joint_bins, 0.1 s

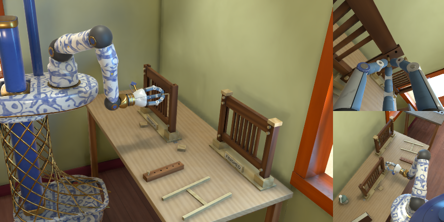R joints 63 62 13 127 -64 -83 47, 505 -193 955, 99 14 -1, 13 -86 50, 7, tips 0 -11 146, 11 6 146, -9 5 147. Torso joints 591. Base. Camera 6 -1686 1635, 30 85 -44, 95 -32 4

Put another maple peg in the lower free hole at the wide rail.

128 131 129 127 127 125 126 0 128 128 128 128 128 128 128 128 128 128 128 128 128
